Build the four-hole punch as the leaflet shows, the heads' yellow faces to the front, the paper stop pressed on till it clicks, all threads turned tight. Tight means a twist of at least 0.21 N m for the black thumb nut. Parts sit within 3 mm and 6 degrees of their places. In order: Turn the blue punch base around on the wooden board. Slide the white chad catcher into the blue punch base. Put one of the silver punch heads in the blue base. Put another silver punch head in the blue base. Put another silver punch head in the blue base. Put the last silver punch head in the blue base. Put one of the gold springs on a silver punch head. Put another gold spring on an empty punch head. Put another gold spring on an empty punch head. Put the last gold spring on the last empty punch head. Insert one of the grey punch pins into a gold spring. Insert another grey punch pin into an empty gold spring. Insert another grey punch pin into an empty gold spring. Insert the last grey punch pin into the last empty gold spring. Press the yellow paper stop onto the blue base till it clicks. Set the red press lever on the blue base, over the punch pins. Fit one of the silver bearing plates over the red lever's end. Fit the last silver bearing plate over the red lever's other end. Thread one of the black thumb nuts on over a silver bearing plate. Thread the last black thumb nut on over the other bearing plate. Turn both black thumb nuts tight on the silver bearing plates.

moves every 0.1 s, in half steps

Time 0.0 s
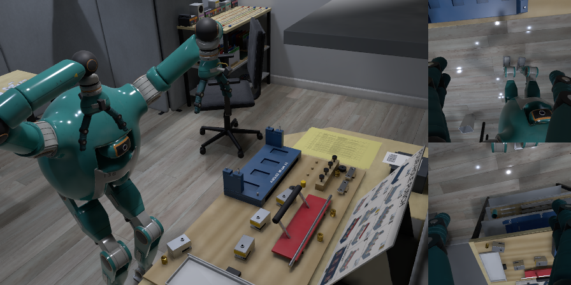C531 R406643506500600500567500574126t500425646i512574647m488574647e359601450 L493634537500600500434500425126t500575645i512426647m488426647e491601607

hold
B500501500
B501504501
B503508502
B504513504
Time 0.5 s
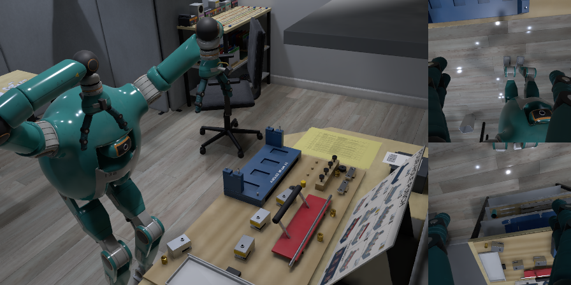C531 R407643507500600500567500574126t500425646i512574647m488574647e361601451 L494633538500600500434500425126t500575645i512426647m488426647e492601608

B505517505
B506521506
B508524506
B509527507
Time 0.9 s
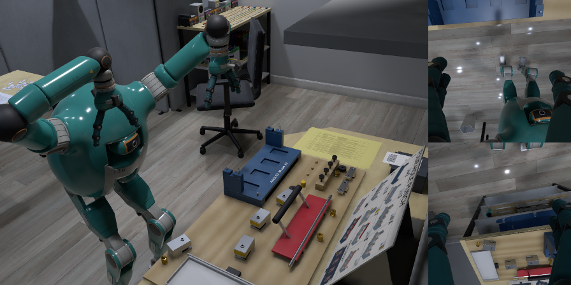C531 R416643512500600500566500575126t500425646i512574647m488574647e370601456 L503633545500600500435500424126t500575645i512426647m488426647e499601615

B510530508
B510533509
B510535510
B511537510
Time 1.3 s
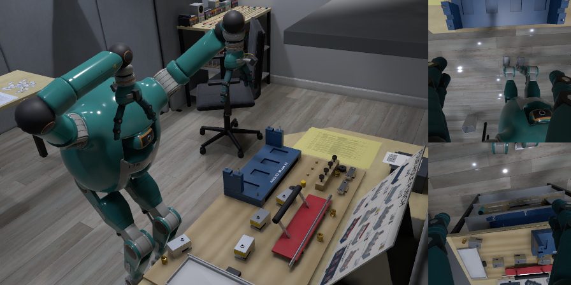C531 R430643521500600500564500577126t500425646i512574647m488574647e386601463 L516634556500600500437500422126t500575645i512426647m488426647e511601626

B512538510
B512538511
B512538511
B512539511
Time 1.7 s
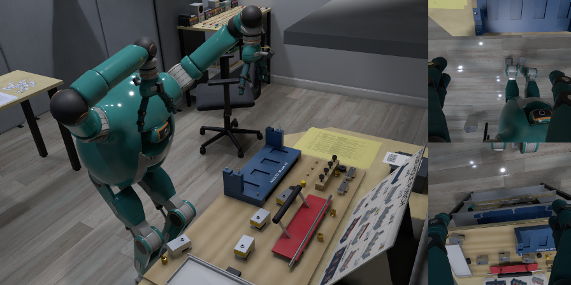C531 R447643532500600500561500579126t500425646i512574647m488574647e404601473 L531634569500600500440500420126t500575645i512426647m488426647e524601639

B511538510
B511537510
B511535509
B510533509
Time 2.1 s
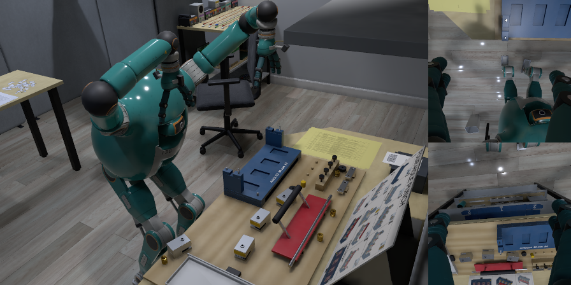C531 R462643543500600500559500581126t500425646i512574647m488574647e421601482 L546634583500600500442500418126t500575645i512426647m488426647e536601653

B509531509
B509529508
B508525507
B507521506
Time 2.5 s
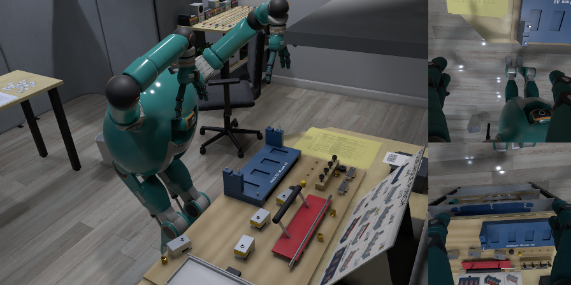C531 R474643552500600500557500582126t500425646i512574647m488574647e434601490 L557634594499600500444500417126t500575645i512426647m488426647e545601663

B506518505
B504514503
B503510502
B502506502
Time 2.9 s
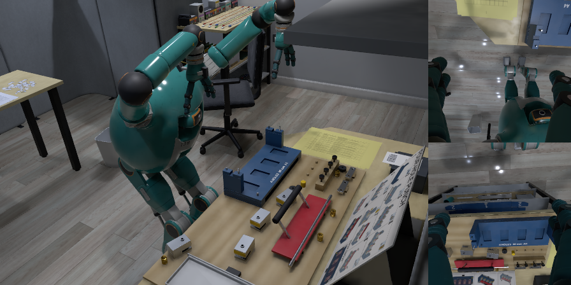C531 R480643557500600500556500583126t500425646i512574647m488574647e441601495 L562634600499600500445500416126t500575645i512426647m488426647e550601669

hold
hold
hold
hold
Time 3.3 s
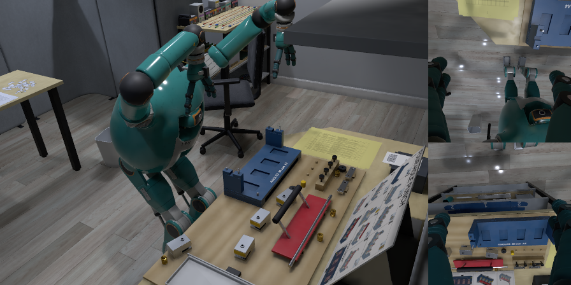C531 R480643557500600500556500583126t500425646i512574647m488574647e442601495 L562634600500600500445500416126t500575645i512426647m488426647e550601669

hold
R513514479t500502500i500498500m500498500 L497522486t500497500i500503500m500503500
R523530456t500511500i500489500m500489500 L492544471t500489500i500511500m500511500
R533546433t500512500i500488500m500488500 L489564457t500488500i500512500m500512500
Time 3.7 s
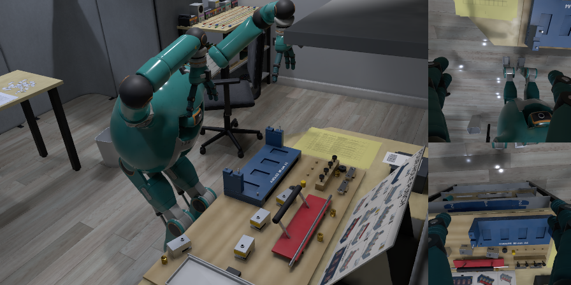C531 R483646553500600500556500583125t500428646i512570647m488570647e441604493 L562638597500600500445500416124t500571646i512430647m488430647e551602668

R541552423t500511500i500489500m500489500 L486576449t500489500i500511500m500511500
R542554421t500508499i500490499m500490499 L486580445t500492500i500511500m500511500e513512463
R542554421t500506500i500489500m500489500e482538475 L484582445t500494500i500511500m500511500e513512459
R540556419498500500500t500505500i500489500m500489500e484534479 L484582445t500495500i500511500m500511500e513514457
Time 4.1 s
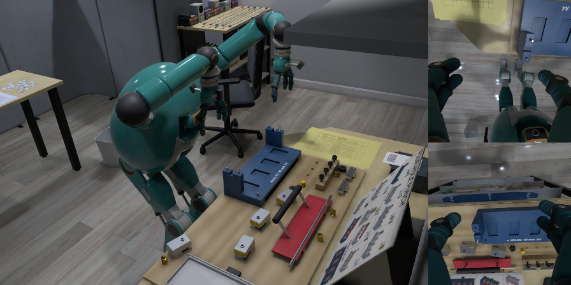C531 R492657536500600501556499583098t500441646i512556647m488556647e438614486 L559655586500600500445500416097t500559646i512444647m488444647e554604660

R540556419t500506500i500488500m500488500e489534483 L486582447498502500500t500494500i500511500m500511500e513518453
R542556421t500507500i500489500m500489500 L486580447t500493500i500511500m500511500
R542554421t500508500i500489500m500489500 L486576449t500492500i500511500m500511500
R542554421t500508500i500488500m500488500 L487564457t500492500i500511500m500511500
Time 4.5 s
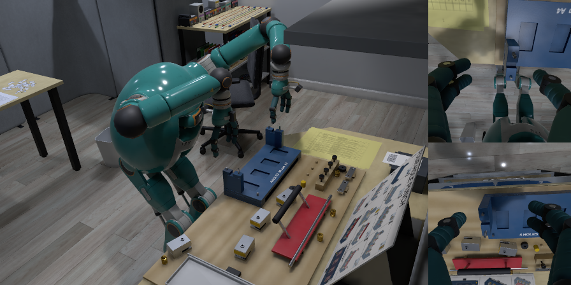C531 R501669519500600500556500583078t500448646i512543647m488543647e436621483 L555672574500600500444500417078t500552646i512457647m488457647e557609649

R541554423t500509500i500488500m500488500 L492548467t500491500i500512500m500512500
R534544437t500509500i500489500m500489500 L497524482t500491500i500511500m500511500
R525532452t500509500i500495500m500495500 Lt500491500i500505500m500505500
R512518475t500510500i500496500m500496500 Lt500491500i500504500m500504500
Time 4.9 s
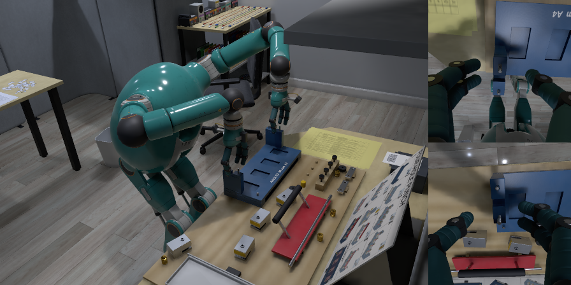C531 R508678505500600500556500583056t500458646i512531647m488531647e437627481 L554679570500600500445500417056t500542646i512469647m488469647e558611644

Rt500512500 Lt500489500
Rt500507499i500492499m500492499 L500500500t500493498i500508498m500508498
R500498500t500503500i500499500m500499500 Lt500497500i500501500m500501500
Rt500502500 Lt500494499i500504499m500504499
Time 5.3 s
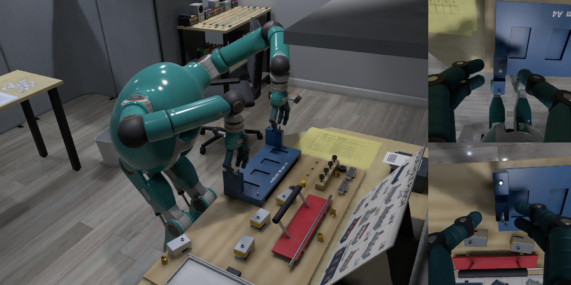C531 R508679504500600500555500583041t500468645i512526647m488526647e437628481 L554679570500600500445500417042t500532645i512473646m488473646e558611644

Lt500498501i500498501m500498501
R502510502t500502500 L500512500t500498500i500498500m500498500
R504532506e510504501 L500534498
R506544506500500502500 L502548498
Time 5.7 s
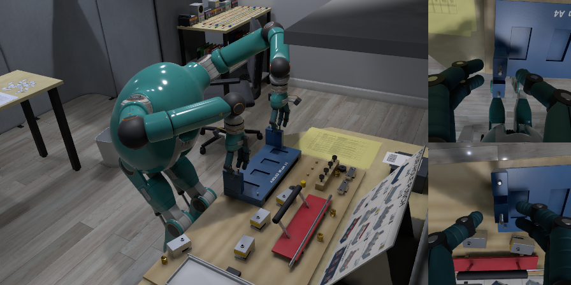C531 R509682504500600500556500583042t500470646i512528647m488528647e438628481 L554682569500600500445500417041t500530646i512472647m488472647e558613644

R504542504 L502546500
R500530500 L500532500
L500514500
hold
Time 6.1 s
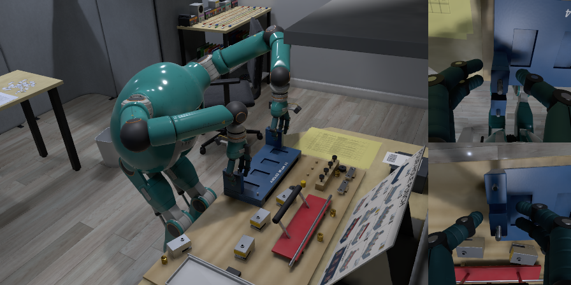C531 R509688505500600500556500583042t500470646i512529647m488529647e439630480 L555689569500600500445500417042t500530645i512471646m488471646e559615643

hold
Rt500505500i500495500m500495500 Lt500496500i500504500m500504500
Lt500495500i500505500m500505500
Rt500505500i500494500m500494500 Lt500495500
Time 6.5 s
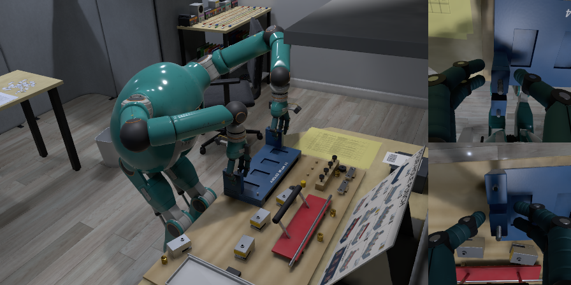C531 R509688505500600500556500583034t500474646i512525647m488525647e439630480 L555689569500600500445500417035t500526645i512474646m488474646e560615643

Rt500505500i500494500m500494500 Lt500495500i500505500m500505500
Rt500505500i500494500m500494500 Lt500495500i500505500m500504500
Rt500505500i500494500m500494500 Lt500495500m500504500
Rt500505500i500494500m500494500 Lt500495500i500504500m500504500
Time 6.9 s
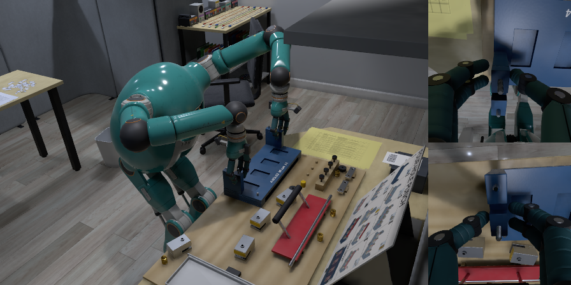C531 R509688505500600500556500583022t500479646i512518647m488518647e439630480 L555689569500600500445500417025t500521645i512479646m488479646e560615643

Rt500505500i500494500m500494500 Lt500495500i500504500m500504500
Rt500505500i500494500m500494500 Lt500495500i500504500m500504500
Rt500501499i500499499m500499499 Lt500499500i500504500m500504500
Rt500513495i500490496m500490496 Lt500501500i500504500m500504500
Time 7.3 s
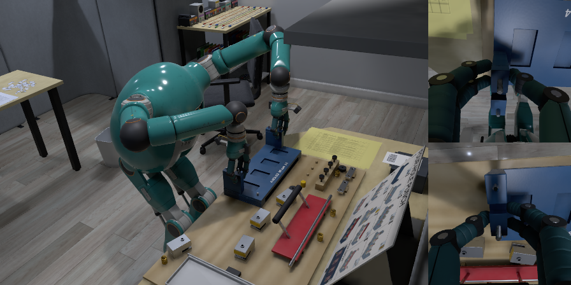C531 R509688505500600500556500583018t500481646i512516647m488516647e439630480 L555689569500600500445500417018t500518646i512483647m488483646e559615643

Rt500525488i500481491m500481491 Li500502500m500505500
Rt500532481i500474487m500474487 Lt500498499i500501500m500501500
Rt500531482 Lt500485494i500509497m500508497
Rt500531482i500474488 Lt500473487i500518492m500517492
Rm500474488 Lt500467481i500525488m500524488
L500498500t500469482
R500490502 L500490502t500469482
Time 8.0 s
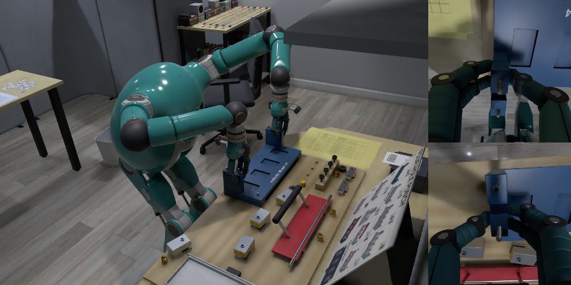C531 R509688505500600500556500583014t500484645i512514646m488514646e439630480 L555689569500600500445500417013t500516645i512485646m488485646e559615643

R500482502 L498482502500498500500
R500472504500496500500 L489472513500494500500e491478511
R501464510498490498500 L476464524500490500500
R503468514498482498500 L461468539498484498500
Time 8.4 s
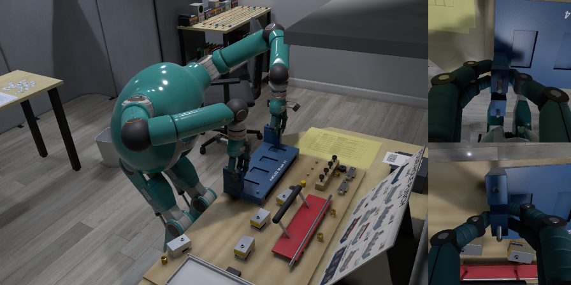C531 R510685505499600500553500585014t500484645i512514647m488515647e439629481 L552686572500600501448500415014t500516645i512485646m488485646e558613645

R509470515500476498500 L449468548498476498500
R519478515500468500500 L441476550500468500500
R527486514500464500500 L435484549500464500500
R535492511500462500500e537500511 L431492545500460500500e488478525
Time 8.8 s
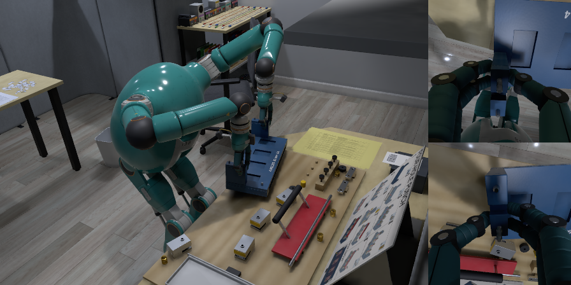C531 R514683508500600501533500594014t500484645i512514647m488514647e444629482 L541683582500600500468500405013t500516645i512485646m488485646e557608653

R539492513498460500500e541498513 L431490539500460500500e485476515
R543490513498458498500e543500515 L432490531500458500500e482472505
R545490515500458498500e545502517 L434492527500458500500e488482499
R549492518500460500500e550502520 L435492519500458500500e493492490
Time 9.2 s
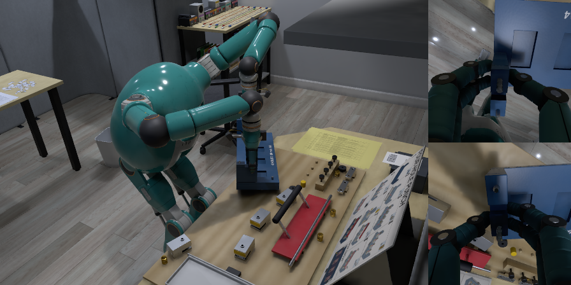C531 R523683511500600501503499600014t500484645i512514647m488514647e453630485 L526683588501600500497500400013t500516645i512485646m488485646e554604655

R552492520498458500500e552504524 L437492513500458502500
R554492522498458498500e554504528 L440490506500456500500e494494472
R558488526500458498500e554502532 L444490500500456500500e492490469
R560492530500456498500e559502538 L449492494500456500500e489490463
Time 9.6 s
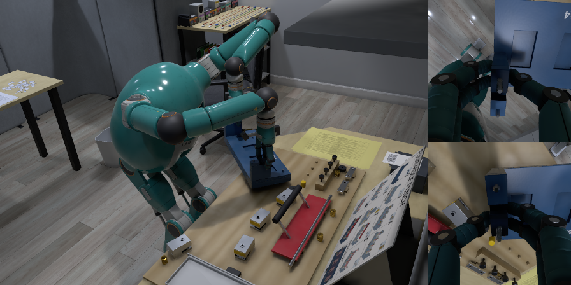C531 R535683515499600500472500596014t500484645i512514647m488514647e465632491 L514683589500600500529500404013t500516645i512485646m488485646e553602649

R562492532500456498500e559502542 L453492487500456500500e489494457
R565490533500456498500e562502548 L458492479500456500500
R567490535498456498500e562500554 L466492472500456500500
R567490537498458498500e561504562 L474490468498456500500e481490459
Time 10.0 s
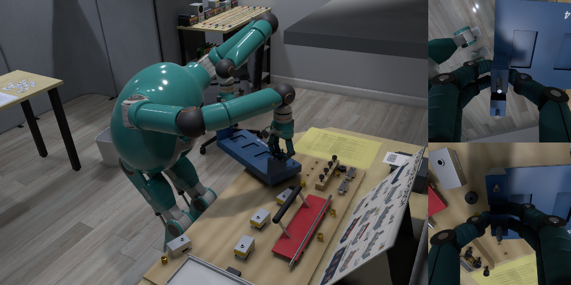C531 R550683522500600500442500582014t500484645i512514647m488514647e478633501 L505683585500600501558501418013t500515645i512485646m488485646e550600639

R565492541500458498500e559504566 L479490465498456498500t500470483i500525487m500524488e491506457
R557492542500462498500e551502564 L484494467500462498500e493506460
R545498539500466500500e542504559 L488498471500466500500e486500467
R530502532500474498500e529506544 L490506477498474500500e486498475
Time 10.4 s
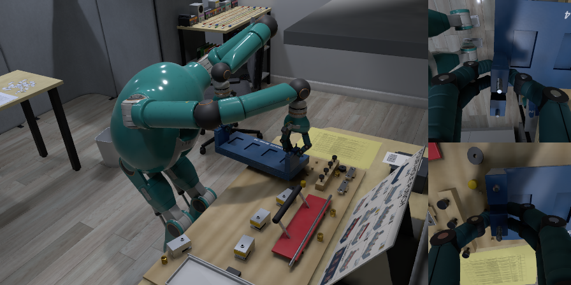C531 R563683530499600500422500562014t500484645i512514647m488514647e490635515 L501684578500600501578501438013t500515645i512485646m488485646e548601631

R520508525500482498500e518506527 L493514484498482500500e490502479
R507512514e507506512 L495516492e497508484
R500512504e500506498 L498512498e499508490
R496508500e498506494 L498508502e498502494
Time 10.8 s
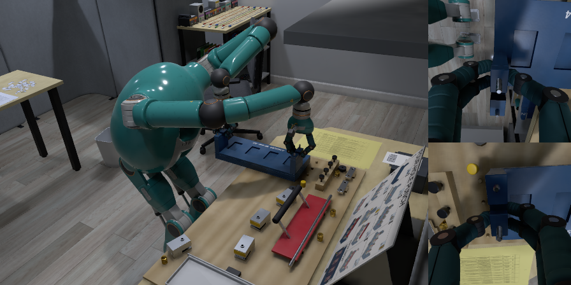C531 R565687533500600500417500556014t500484645i512514647m488514647e492637518 L500689575500600500583500445013t500515645i512485646m488485646e547603627

R496506502e498504494 L500506502500500498500e498502494
R498506502e500504496 L500502502e500502496
Re500504498 Le500502498
hold
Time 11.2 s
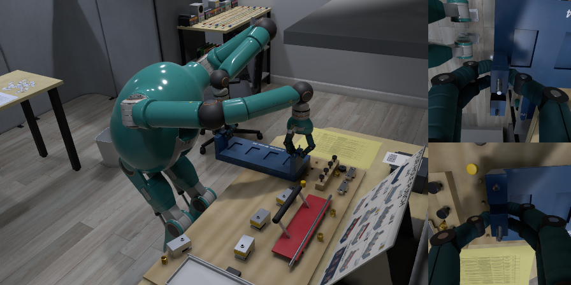C531 R565688533501600500417501556013t500484645i512514647m488514647e492638518 L500690576500600500583500445013t500515645i512485646m488485646e547603626

hold
R500492500500500500500 L500492500
hold
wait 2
R498490500 L498490500
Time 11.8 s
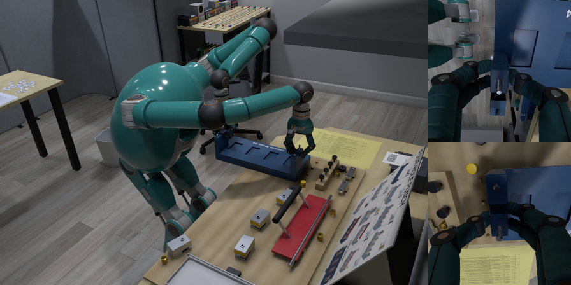C531 R566688533500600500417500556014t500484645i512514647m488514647e492638518 L500690576500600500583500445013t500515645i512485646m488485646e547603626

hold
Rt500530483i500474486m500474486
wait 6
R498498502t500519491i500484493m500483493 L498500502t500481492i500516494m500516494
Rt500503499i500497499m500497499 Lt500497499i500503499m500503499
Rt500499500i500501500m500501500 Lt500501500i500499500m500499500
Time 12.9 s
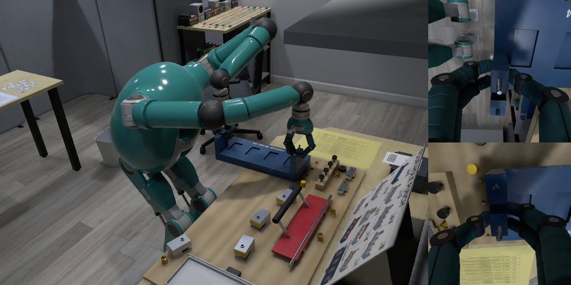C531 R565688533501600500417501556015t500483645i512514647m488514647e492637518 L500690575500600500583500445015t500516645i512485646m488485646e547603626

Rt500498500i500503500m500503500 Lt500502500i500497500m500497500
Rt500497500i500504500m500504500 Lt500503500i500496500m500496500
Rt500495500i500508500m500508500 Lt500506500i500494500m500494500
Rt500487500i500512500m500512500 Lt500512500i500489500m500489500
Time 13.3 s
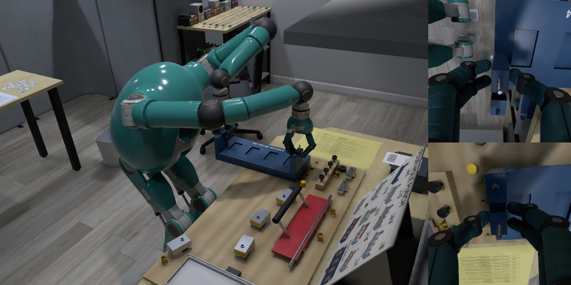C531 R565687533501600500417501556023t500479645i512519647m488519647e492637518 L500689576500600500583500445023t500520645i512481647m488481646e547603626

Rt500491500 Lt500510500
hold
Lt500502500
hold
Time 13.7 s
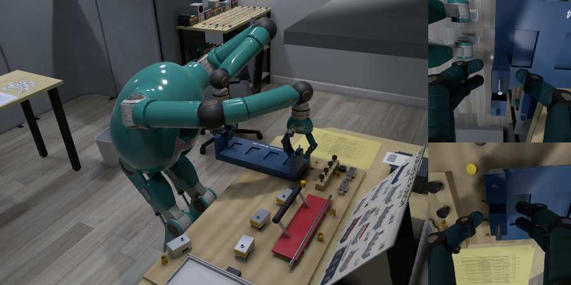C531 R565687533501600500417501556042t500470646i512529647m488529647e492637518 L500690576500600500583500445041t500530645i512471647m488471646e547603626

hold
R500492500 L500492500
R500472498500500502500 L502472500
R494452498500502502500 L504454500
R484442497500512500500 L510444503
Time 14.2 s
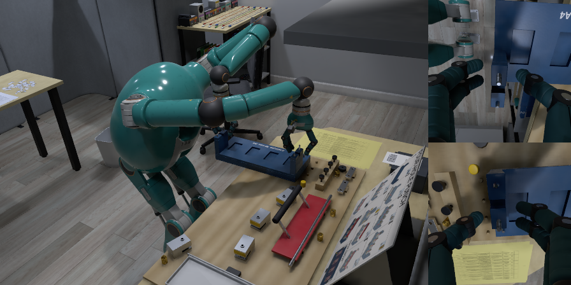C531 R565682533500600500417500556042t500470646i512529647m488529647e492635519 L500684576500600500583500445042t500530645i512471647m488471646e547601629

R463448489500528500500 L527446506
R435464483498552500500 L555462512
R412482476498570500500 L578480518
R402494473500578500500e420482414 L588492522
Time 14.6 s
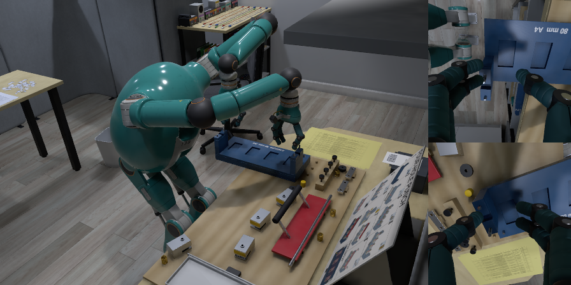C531 R552674530500600499441501581042t500470646i512529647m488529647e483631506 L511676578500600500583500445042t500530645i512471647m488471646e551601640

R400496473500580500500e416480424 L592498521500500500500
R400498477500582502500e421484438 L592500523
R405502483500582502500e420488446 L592500521
R411498490500580500500 L591498513500500500500
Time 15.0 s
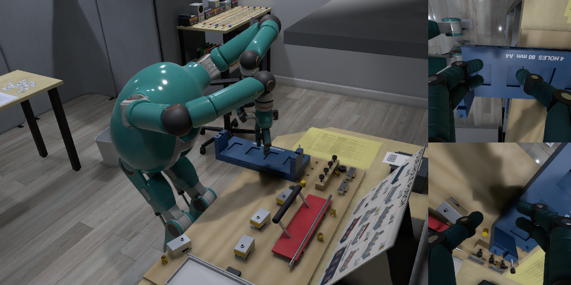C531 R531674525500600499497501600042t500470646i512529647m488529647e465627492 L531676583500600500583500445042t500530645i512471647m488471646e556607653

R418498502500580502500 L592498503e510518529
R427500513502580502500 L591500487e507512508
R434500527500580500500 L588498470
R443500538500580500500 L577500450
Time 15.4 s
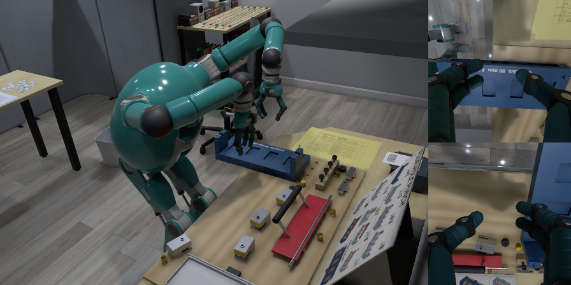C531 R515674528500600499553501585042t500470646i512529647m488529647e453624487 L550675581499600500583501445042t500530645i512471647m488471646e558611655

R452498552500580502500e486476503 L563500435
R458498563500582500500e501472512 L548500420
R465500577500582500500e513468519 L534498411
R474500588502580500500 L523498408
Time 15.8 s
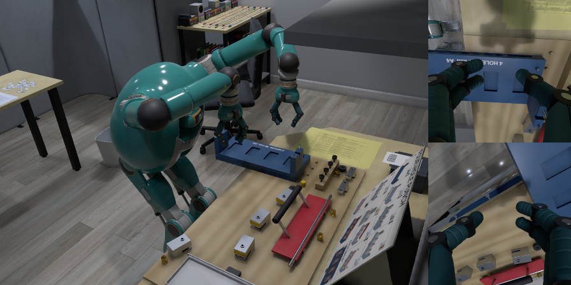C531 R505674541500600499591501540042t500470646i512529647m488529647e452618489 L561675565499600501583501445042t500530645i512471647m488471646e558613640

R481500596502580500500 L519500406
R483500601500580500500 L517498407498500498500
R483500603500580500500e550456557 L515500407
R483504603500580500500e547450565 L515504407
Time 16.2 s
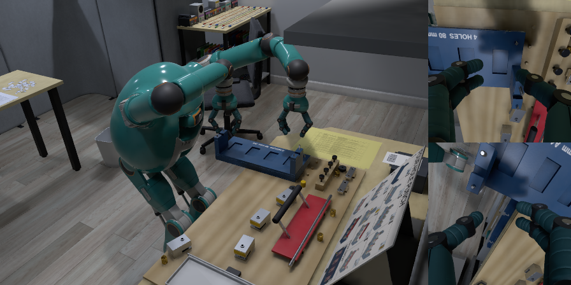C531 R501674562499600499599501484042t500470646i512529647m488529647e463610499 L565675546499600501583501445042t500530645i512471647m488471646e553618619

R487512591502572500500 L514512417
R491526565502552500500 L510526441
R493532537502532500500 L506530466
R497520514 L505518486
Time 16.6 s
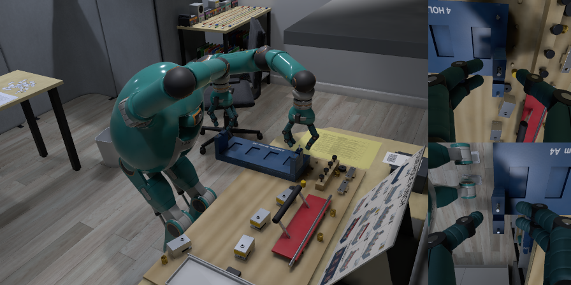C531 R499679577499600500584501446042t500470646i512529647m488529647e471605509 L567680533499600501583501445042t500530645i512471647m488471646e545625604

R500504504
hold
R500500500500500500500
hold
hold
